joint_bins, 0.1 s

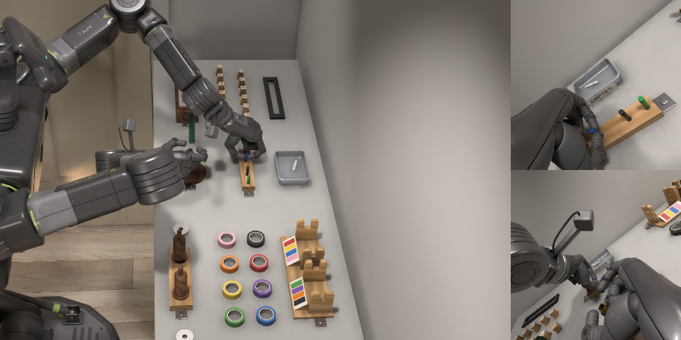R joints 117 -5 -120 120 -163 91 28, 451 158 87, 50 82 -26, 85 -52 0, 15, tips 17 26 107, 17 68 107, 6 44 74, -10 40 66, -21 39 59. L joints 123 41 -122 106 61 -55 79, 586 180 23, 7 0 -100, -100 -1 -7, 0, tips 18 -36 106, 19 -54 108, 7 -44 69, -10 -40 61, -21 -40 56. Torso joints 187. Base. Camera 407 -1275 1343, 10 73 -68, 99 -8 6

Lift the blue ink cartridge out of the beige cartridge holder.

128 128 128 128 128 128 128 40 128 128 128 128 128 128 128 128 128 128 128 128 128 128 128 128 128 128 128 128 128 128 0 128 128 128 128 129 127 128 128 127 128 128 128 128 128 127 128 128 128 128
